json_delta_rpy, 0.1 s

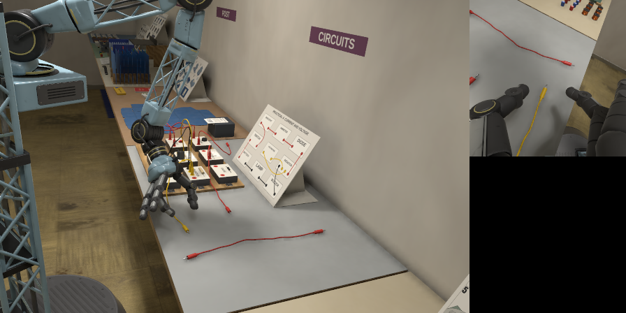R 294 -423 77, -10 -74 -66, -99 1 14, 71, tips 0 -48 175, 30 125 157, 0 46 177, -30 124 157. Base. Camera -431 -1201 712, 72 58 -39, 65 -75 8

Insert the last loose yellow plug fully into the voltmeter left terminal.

{"arm": {"position": {"x": -0.8, "y": 2.8, "z": -7.4}, "rotation": {"roll": -1.6, "pitch": 0.2, "yaw": -0.4}}}
